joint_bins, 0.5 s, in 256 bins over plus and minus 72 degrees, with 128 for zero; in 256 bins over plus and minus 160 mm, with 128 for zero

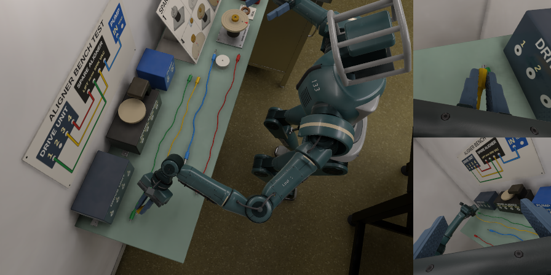R joints 79 31 -18 132 -108 83 59, 371 -63 399, 62 77 -13, 68 -62 -39, 110. L joints 69 63 -61 79 -150 83 74, 566 600 71, 35 69 -63, 89 -46 -1, 13. Torso joints 317. Base. Camera 312 725 1229, 10 -36 -93, -95 -30 2

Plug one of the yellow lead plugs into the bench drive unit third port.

128 128 128 128 128 128 128 255 122 142 131 141 145 100 104 0 128 128 128 128
